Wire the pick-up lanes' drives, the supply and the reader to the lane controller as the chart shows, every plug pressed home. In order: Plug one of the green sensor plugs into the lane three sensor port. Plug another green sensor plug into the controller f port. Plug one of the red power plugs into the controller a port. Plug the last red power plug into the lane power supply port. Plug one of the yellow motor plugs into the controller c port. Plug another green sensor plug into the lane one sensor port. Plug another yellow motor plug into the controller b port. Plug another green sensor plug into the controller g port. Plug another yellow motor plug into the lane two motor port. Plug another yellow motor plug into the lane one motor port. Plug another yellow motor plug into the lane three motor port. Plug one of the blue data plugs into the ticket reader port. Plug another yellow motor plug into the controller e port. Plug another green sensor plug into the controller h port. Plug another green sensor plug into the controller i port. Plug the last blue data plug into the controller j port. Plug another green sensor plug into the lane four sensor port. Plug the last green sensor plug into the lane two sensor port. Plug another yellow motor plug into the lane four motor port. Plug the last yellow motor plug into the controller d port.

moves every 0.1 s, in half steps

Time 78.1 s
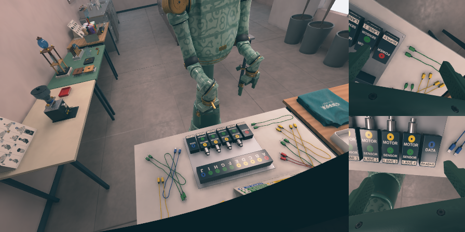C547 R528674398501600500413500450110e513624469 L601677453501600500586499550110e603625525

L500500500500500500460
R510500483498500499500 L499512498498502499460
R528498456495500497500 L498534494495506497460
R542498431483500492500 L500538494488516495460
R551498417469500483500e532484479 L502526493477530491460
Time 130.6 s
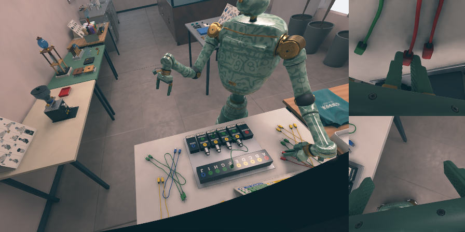C547 R459673469470591470430500572110e521671516 L647740371460584536433500426014e672677422

L477452506473520474500e517516541
L469460508467524469500e508516537
L465466507465524470500e504512532
L465470507464524472500e501512529
L465472507462524473500
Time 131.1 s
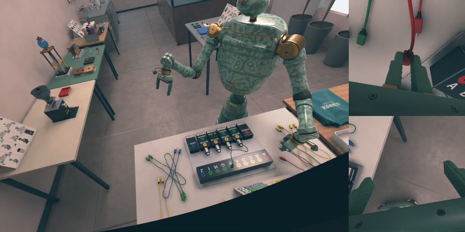C547 R459673470470591470430500572110e521671516 L639730373492599512419500442014e675680432

L465476507460524475500
L465478507459524478500
L465478507458524480500
L465480507456524481500
L462478506454524483500
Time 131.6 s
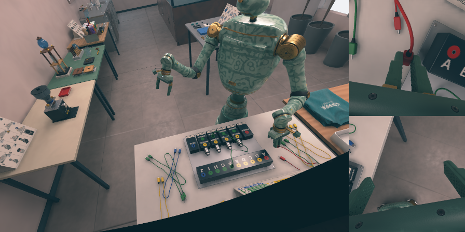C547 R459673470470591470430500572110e521671516 L629724375512595471408500462014e677682438

L462478506455524485500
L460478506455524487500
L460478506454524489500
L458478505455524493500
L455482503459522494500
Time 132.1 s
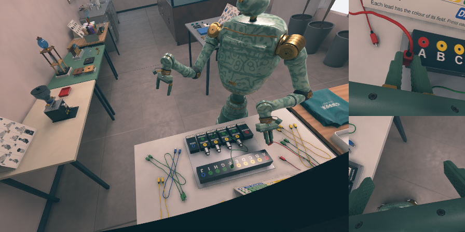C547 R459673470470591470430500572110e521671516 L617718376511572431401500484014e680681438

L462498496468516496500
L474514488479512499500
L487512491
L497504497498502501500
hold
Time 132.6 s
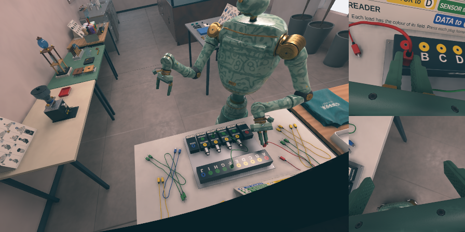C547 R459673469470591470430500572110e521671516 L611719375505559419400499493014e679680435

hold
L503502481
L504504460498500499500
L504504451
L502504454498500499500
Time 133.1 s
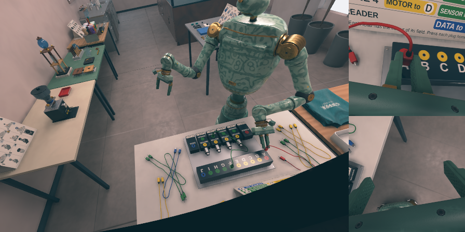C547 R459673470470591470430500572110e521671516 L612720368506558419400500493014e678679431

L502510460
L503518470498500501500
L501522481
L500520494
L500512500
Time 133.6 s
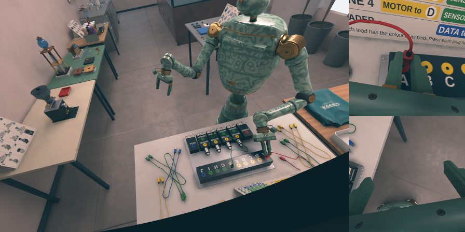C547 R459673469470591470430500572110e521671516 L612725360506556418400500493014e676678427

hold
hold
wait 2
L502502501
L502506501
L502508499
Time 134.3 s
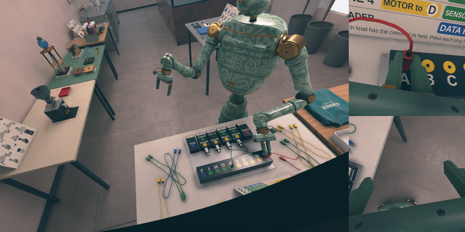C547 R459673470470591470430500572110e521671516 L612726360506557418400500493014e676678427

L500508500
L500510500
L500514500500500500500
L500514500
L500516500
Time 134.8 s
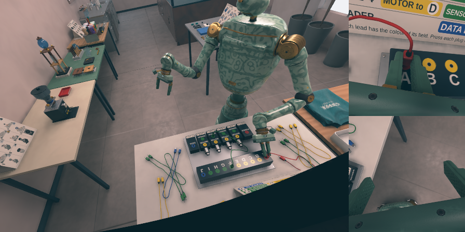C547 R459673470470590470430500572110e521671516 L612727361506555417400500493014e676678428

L500516500
L500514500
L502516499
L502518499
L499502498500500500500
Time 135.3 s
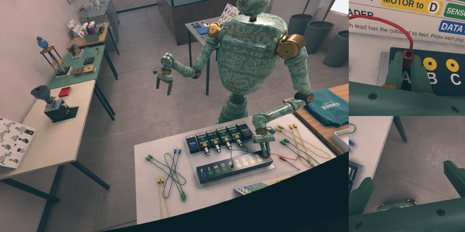C547 R459673470470590470430500572110e521671516 L612728361506555416400500493014e675679428

L499502498502500499500
hold
hold
hold
hold
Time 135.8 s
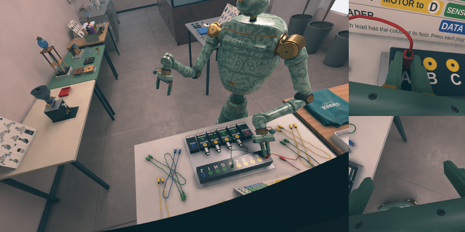C547 R459673470470590470430500572110e521671516 L612728360506555417400500493014e675679428

L500500500
hold
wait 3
L500500500500500500514
L500500500500500500512
hold
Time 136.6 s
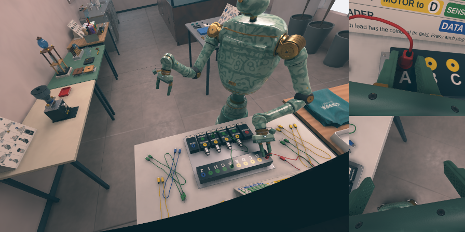C547 R459673470470591470430500572110e521671516 L612728360506555417400500493026e675679428

hold
L499488513502500499500
L499466537
L503444545509496502500
L515432525526490504500
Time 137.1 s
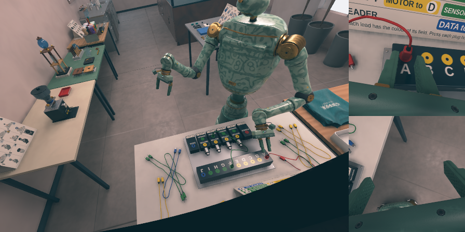C547 R459673470470591470430500572110e521671516 L612722367507558419400500492026e678679431

L527432501538482504500
L536440487545480505500
L544452480547480506500
L550466479546478509500
L555480480546478511500
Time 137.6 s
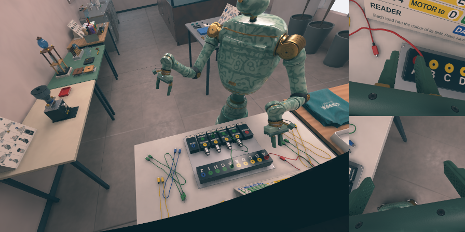C547 R459673470470590470430500572110e521671516 L623707364513586451403500475026e672682432

L556492477547478513500
L556506477548478517500
L551522481546480517500e491484459
L545532484544480518500e528466449
L540540486542478520500e538460449
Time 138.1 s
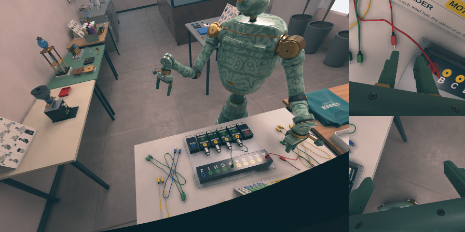C547 R459673470470591470430500572110e521671516 L637711358504600494410501457026e667679423

L532548489541478522500e532462457
L527554491540478525500e509470463
L521560493538478525500
L517564495536480526500
L510564499529484523500
